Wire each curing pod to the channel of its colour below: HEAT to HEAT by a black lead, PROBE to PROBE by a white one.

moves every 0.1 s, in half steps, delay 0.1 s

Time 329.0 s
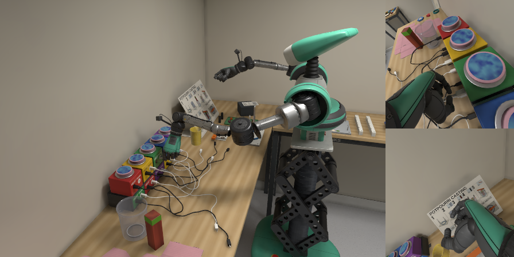C525 R533633702428547448451518585016t517525607i517569608m507544574r490540566l479539560e660627725 L462692574483594531527474593000t515464607i519445610m506455563r490457556l478458551e549641537

L557454502502530505500t502509501i498491499m500501508r500501503l501503504
L571468520503536508500t502500500i499499499m500501507r500501506l501501505
L575488538503538508500t501502499i499497499m500500505
L572500548504538506500t500503499i499495499m500500503l500500502e520502456
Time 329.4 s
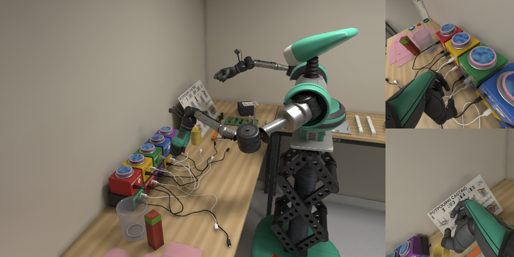C525 R533633702428547448451518585016t517525607i517569608m507544574r490540566l479539560e660627725 L475684576486592535549475584008t517470607i518437609m506457571r490459562l479461556e553640521

L568510552504538506500r500500502l500500502e517502466
L565516553504538506500i500497500m500500501r500500502
L565516553505538507500t500501500l500500502
L567518554505538507500r500500502
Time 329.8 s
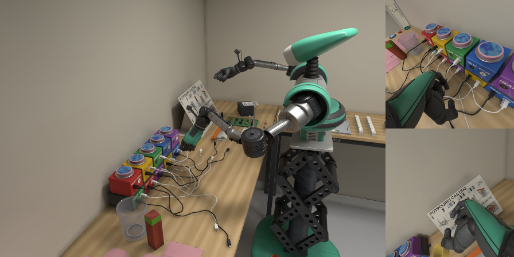C525 R533633702428547448451518585016t517525607i517569608m507544574r490540566l479539560e660627725 L490686588492591540571477566015t517474606i517431608m506457573r490459565l478461558e557642513

L565516553503538508500r500501501l501500501
L565516553503538508500
L564516555504538506500
L564516555504538506500e504506497
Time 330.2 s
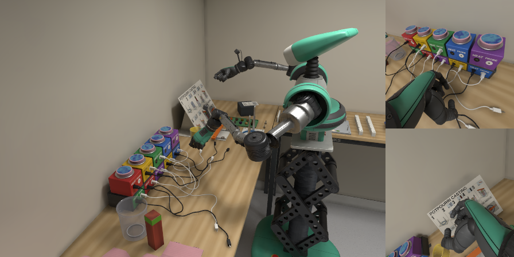C525 R533633702428547448451518585016t517525607i517569608m507544574r490540566l479539560e660627725 L504690599498590543588481543015t517474606i517431608m506457574r490460566l479461559e560644510

L565518553504538509500e504508500
L565516553504536509500e504510502
L565516553504536506500
L564516555504538506500
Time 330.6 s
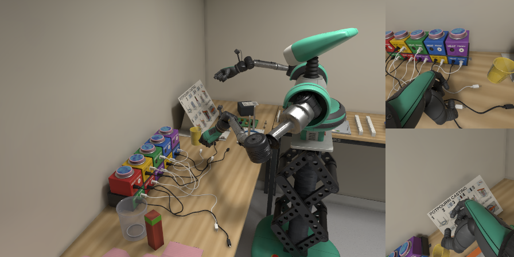C525 R533633702428547448451518585016t517525607i517569608m507544574r490540566l479539560e660627725 L518693612505589545598486517015t517474606i517431608m506457574r490460566l479461559e561646511

L564518555504538509500
L563520552504538509500
L561528551504538506500
L557540547504536506500e499518520
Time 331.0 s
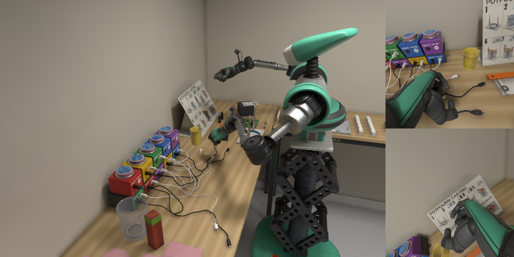C525 R533633702428547448451518585016t517525607i517569608m507544574r490540566l479539560e660627725 L532698624512589544599492488015t517474606i517431608m506457574r490460566l479461559e561650513

L546552542504536509500
L536564532504536509500
L522568518504530506500
L510562507503520504500
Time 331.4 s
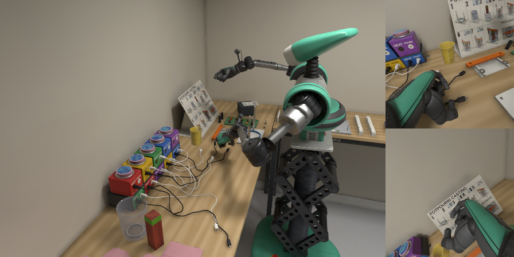C525 R533633702428547448451518585016t517525607i517569608m507544574r490540566l479539560e660627725 L541710632519589542592498462015t517474606i517431608m506457574r490460566l479461559e561655517

L504548502501510503500
L500530500
L500514500500500500500
L500504500
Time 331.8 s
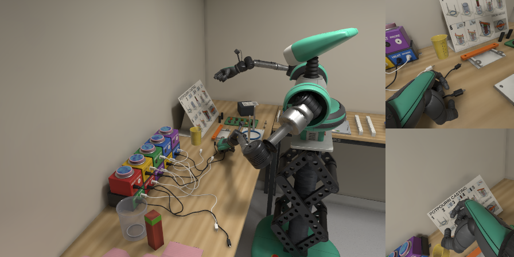C525 R533633702428547448451518585016t517525607i517569608m507544574r490540566l479539560e660627725 L542719632520589541590500455015t517474606i517431608m506457574r490460566l479461559e563658518

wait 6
L498498499
hold
hold
hold
L499508506t500495500i500505500
L497514510
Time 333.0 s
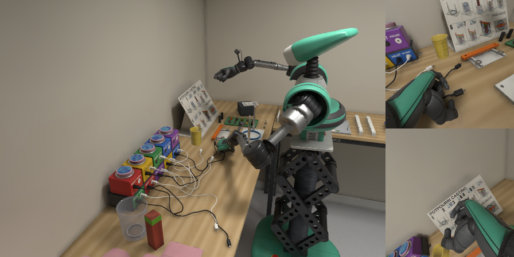C525 R533633702428547448451518585016t517525607i517569608m507544574r490540566l479539560e660627725 L542719632520589541590500455015t517474606i517431608m506457574r490460566l479461559e563658518

L498516508i500505500
L498514504t501500500i500501500
L499512502t501499499i501504498r500500499
L500508500t500501500i500501500r500499500
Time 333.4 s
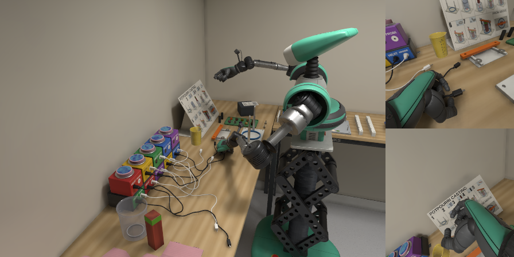C525 R533633702428547448451518585016t517525607i517569608m507544574r490540566l479539560e660627725 L541722634521589541590500455008t517470606i518436608m507457574r490460566l479461559e563660520

Lt500500499i501502499e496496503
Lt500496499i501504499m500500498r500499498l500500498
Lt500494498i501506498m500500497r500500497
Lt500493498i501507498m500500497l500500497
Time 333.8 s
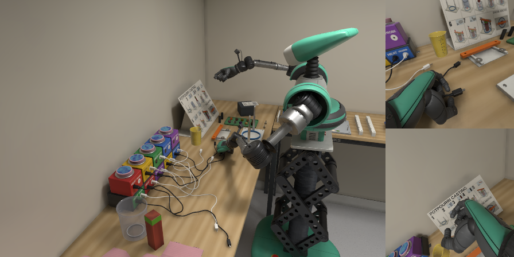C525 R533633702428547448451518585016t517525607i517569608m507544574r490540566l479539560e660627725 L541723634520589541590500455006t518469605i519439607m507457573r490459565l479461559e563660521

Lt500490496i501509496m500500497r500500497
Lt501491496i502509496m500500497r500500497l501499498
Lt501493498i501507498m500500497l501499498
Lt500497499i500504499m500500497r500500497l501499498
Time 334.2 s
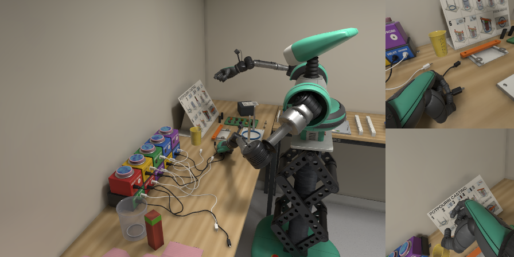C525 R533633702428547448451518585016t517525607i517569608m507544574r490540566l479539560e660627725 L541724634520589541590500456000t518462604i520445605m507457569r490459562l479460556e563660521

Lt500498500m500500497l500500498
Lt500497499i500504499m500500497r499500497l500500498
L500498500l500500498
L500480500t500496499m500499498r500499498
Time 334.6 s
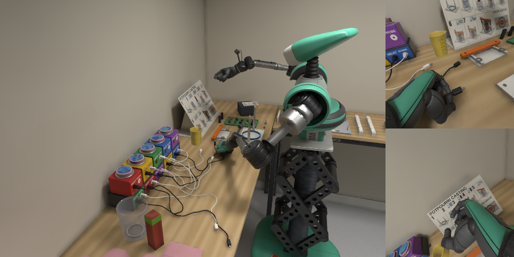C525 R533633702428547448451518585016t517525607i517569608m507544574r490540566l479539560e660627725 L541723634520589541590500455000t518462605i519446606m507457565r490459559l479460553e563660521

L500460500500498500500i501505498l500499499
L496446498501484498500t500495498m500499499l500499499
L496442495501472494500m500499499r499499499
L492442494501466494500t501494497i501506497
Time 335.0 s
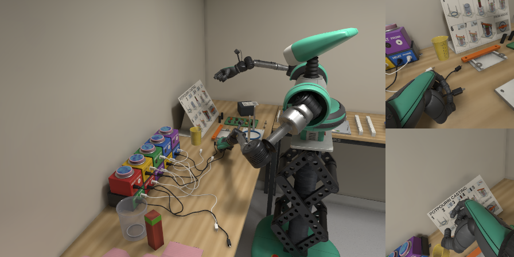C525 R533633702428547448451518585016t517525607i517569608m507544574r490540566l479539560e660627725 L541716634519589542592500460000t518463605i519446607m507456563r490459557l478459552e562658520

L486444493503464495500t501493497i501507497r499499499e494496504
L479448489503464495500t501491496i502508496r500499499
L471452485501464494500t501490495i502509495
L465456485501464494500t501488494i502511493
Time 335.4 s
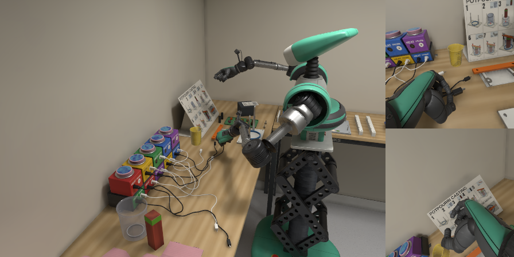C525 R533633702428547448451518585016t517525607i517569608m507544574r490540566l479539560e660627725 L537704632511587548599496485000t518462606i520446608m507455563r490458556l478458551e562658520

L460460482501466494500t501487493i499512492
L456466480503466495500t501491495i499508495r500499500
L455472479503464495500t501495497i500505497
L453478478501464494500e492492512
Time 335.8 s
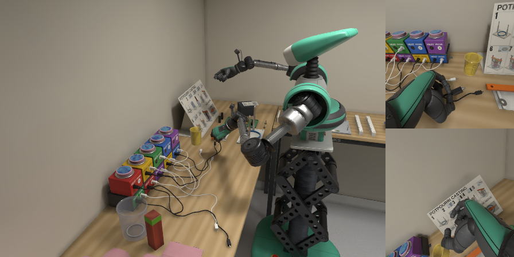C525 R533633702428547448451518585016t517525607i517569608m507544574r490540566l479539560e660627725 L529695628502586551599491511000t517461606i520447607m507455563r490457556l478458551e561657521

L451480477501464494500
L449480476501464494500
L449480476501464494500
L450480479503466495500
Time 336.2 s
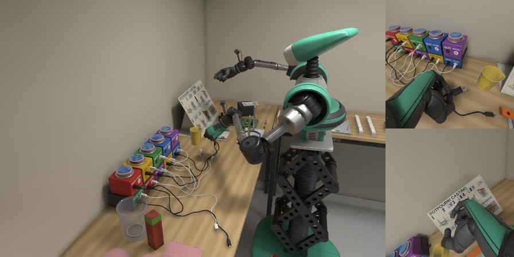C525 R533633702428547448451518585016t517525607i517569608m507544574r490540566l479539560e660627725 L518691623492585551592486537000t517462606i519447608m507455563r490457556l478458551e559656524

L450480479503466495500
L450482479500464496500
L448482478500464496500
L447486480501464494500e486490527
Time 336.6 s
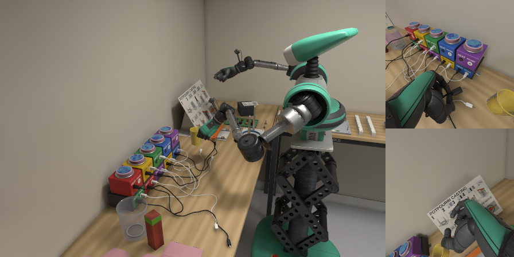C525 R533633702428547448451518585016t517525607i517569608m507544574r490540566l479539560e660627725 L507687618482585549578482559000t517462606i519447608m507455563r490457556l478458551e557655528

L446494482501464494500e485490529
L445502485503464495500
L446512488503464495500
L449522494500466496500
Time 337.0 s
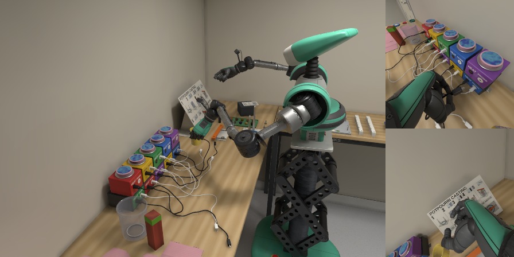C525 R533633702428547448451518585016t517525607i517569608m507544574r490540566l479539560e660627725 L495685614474585545559477578000t517462606i519447608m507455563r490457556l478458551e554654535

L455532500500466496500t501493497i501506497
L464538504502472496500
L471540508501480498500t502492497i502508496
L478532507501490498500t502491496i502509495
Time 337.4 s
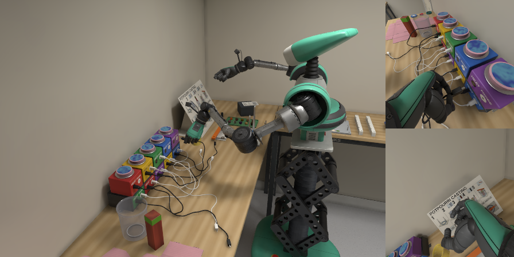C525 R533633702428547448451518585016t517525607i517569608m507544574r490540566l479539560e660627725 L485692613467586539538474589000t517462606i519447608m507455563r490457556l478458551e553655545

L487520504500496500500t502489494i502510493
L494510499t501490495i499509494
L500504500t501494497i499506497
hold
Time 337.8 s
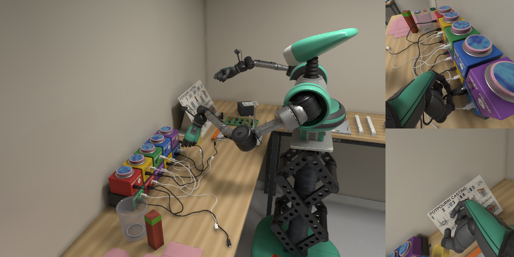C525 R533633702428547448451518585016t517525607i517569608m507544574r490540566l479539560e660627725 L481697614465586537533474591000t517461606i520447608m507455563r490457556l478458551e554655549

Lt501495497i497505497
Li499505497m500500501r500500501
hold
Lt501493497i501506496
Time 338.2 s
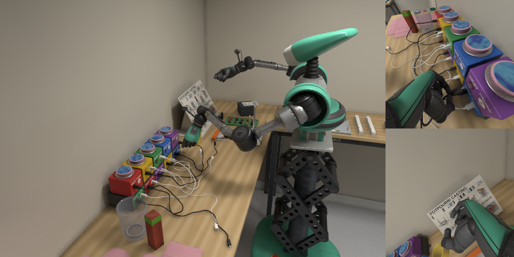C525 R533633702428547448451518585016t517525607i517569608m507544574r490540566l479539560e660627725 L481697614465586537533474591000t517462606i519447608m507455563r490457556l478458551e554656549

hold
L498498499
L493498501497504492500
L487498503494506486500
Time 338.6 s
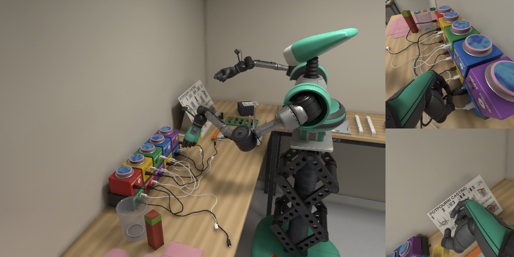C525 R533633702428547448451518585016t517525607i517569608m507544574r490540566l479539560e660627725 L481697614465586537533474591000t516462606i519447608m507455563r490457557l478458551e554655549

L485498503493506483500
L487498504494506486500
L493498501496504491500
L498498499
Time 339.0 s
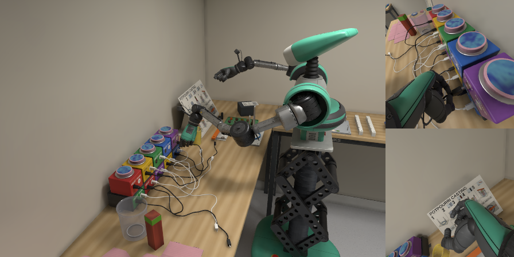C525 R533633702428547448451518585016t517525607i517569608m507544574r490540566l479539560e660627725 L479697615477591534534474590000t516462606i519447608m507455563r490457557l478458551e552652555

hold
hold
hold
L495500502
L491500504
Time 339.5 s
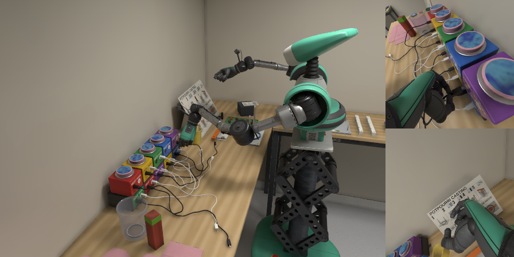C525 R533633702428547448451518585016t517525607i517569608m507544574r490540566l479539560e660627725 L479697615479592534534475590000t516462606i519447608m507455563r490457557l478458551e552651556

L488500505
L488498505
L491494504
L492490503t502493496i501507496m500500499r500500499
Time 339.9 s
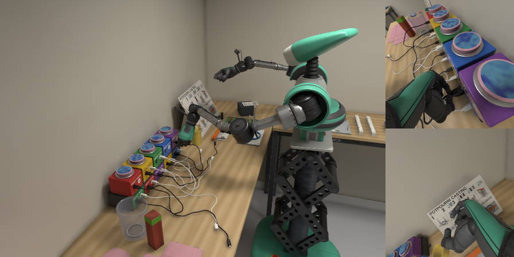C525 R533633702428547448451518585016t517525607i517569608m507544574r490540566l479539560e660627725 L476697615479592534534475590000t516462606i519447608m507455563r490457557l478458551e552650558

L492492503t503491496i502509495
Lt503490495i502510494
L494496504t503489494i502511493
Lt503487493i501513491
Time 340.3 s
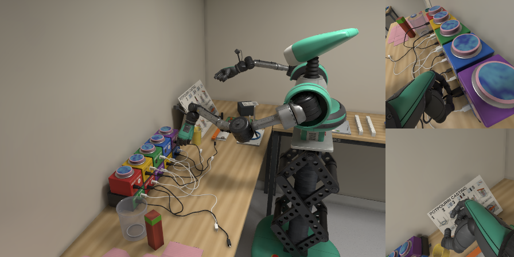C525 R533633702428547448451518585016t517525607i517569608m507544574r490540566l479539560e660627725 L476696616479592534534475591000t516461606i520446609m507455563r490457556l478459551e552649559

Lt503486492i501515490
hold
hold
hold
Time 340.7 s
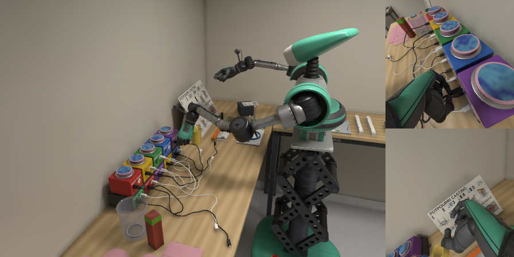C525 R533633702428547448451518585016t517525607i517569608m507544574r490540566l479539560e660627725 L475696616479592534534475591000t515461606i519446609m507455563r490457556l478459551e552649559

L493498505
L489498508
L485496508
L482496509
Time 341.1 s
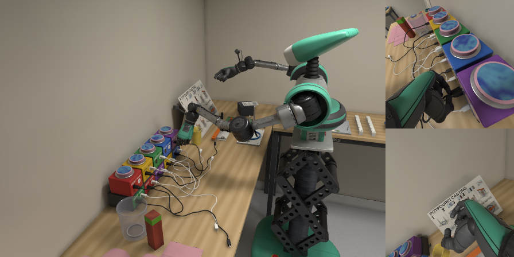C525 R533633702428547448451518585016t517525607i517569608m507544574r490540566l479539560e660627725 L475696616479592534534475591000t515461606i519446609m507455562r490457556l478459551e552649560

L484498510
L481498511
hold
hold
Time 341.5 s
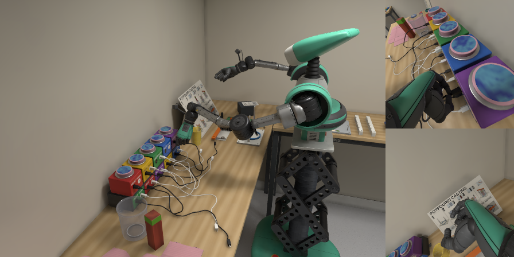C525 R534632702428546448451518585016t517525607i517569608m507544574r490540566l479539560e660627725 L474696616479592533534475591000t514461606i519446609m507455562r490457556l478459551e552648562

L481500511
hold
hold
L497502501e497498485
L512502495i503514490
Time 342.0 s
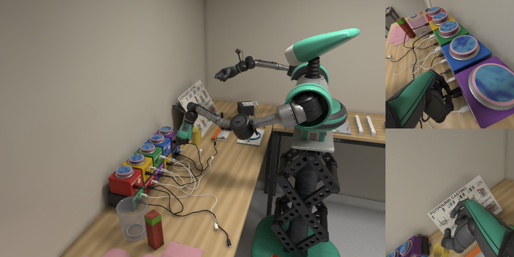C525 R534632702428546448451518585016t517525607i517569608m507544574r490540566l479539560e660627725 L474695616479592533533475591000t514461606i519446609m507455562r490457556l478459551e552648563

L512506495t504492495i502509493m500501503r500501502l500500501
L508500497t502496498i501504496m500501506r500504504l501501503
L508488493t501506500i499493498m500501510r500502508l500501505
L514476489500502500500t501511502i499488499r500501507l500501504
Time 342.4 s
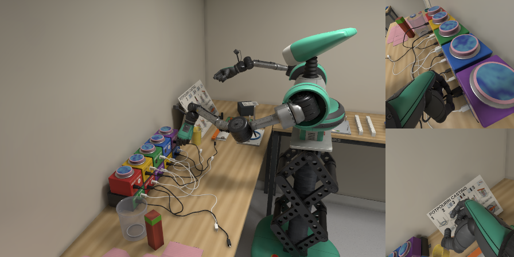C525 R532633703428547448451518585016t517525607i517569608m507544574r490540566l479539560e660627725 L475696616478592534534475590000t517461606i519446609m507456565r490458558l478459552e551649559

L521462486501512503500t500513502i498487500r500500505
L527454487500522504500t500507500i499494500m499500502l500500502
L535452493499530506500t500501499i500499500r500500501
L541456503500534509500t500502499i500498500m500500501l500500502
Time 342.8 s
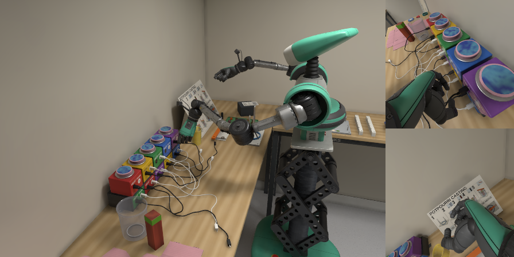C525 R533633702428547448451518585016t517525607i517569608m507544574r490540566l479539560e660627725 L480688614479591536542475587013t517473607i517433608m506457573r490460565l478460556e551649551

L545466516500536509500l501501502
L548478529500538509500l500500501
L547490540500538509500l500501501e501500480
L543498542501536507500l500501501
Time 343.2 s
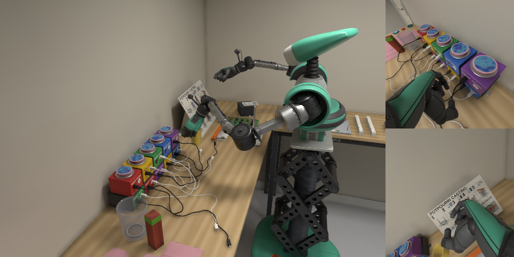C525 R533633702428547448451518585016t517525607i517569608m507544574r490540566l479539560e660627725 L489681617483590540565480573015t518474606i517432608m506457574r490460566l479460559e552650541

L541512543501536507500
L538524540500536509500
L531538532500536509500
L524548523500538509500
